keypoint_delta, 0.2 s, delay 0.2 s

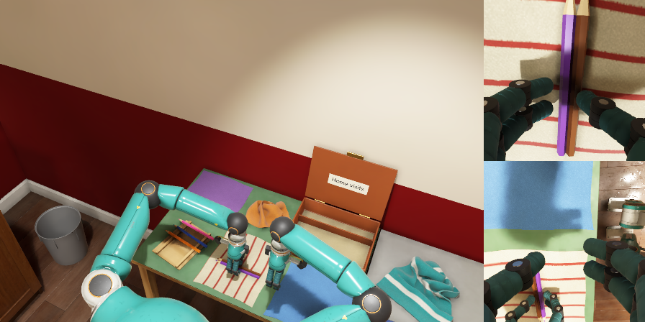R 118 1178 774, 0 100 0, -43 0 -90, 34, tips 0 -26 145, 12 25 147, -12 25 147. L -10 1309 907, 1 100 0, 42 -1 91, 20, tips 0 20 146, 12 -18 147, -12 -18 146. Base. Camera 1336, 0 66 75, 100 0 0

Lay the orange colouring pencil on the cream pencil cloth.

R500500500502500504498500496t500500500i500500500m500500500 L493470504501500505498500497t500500500i500500500m500500500
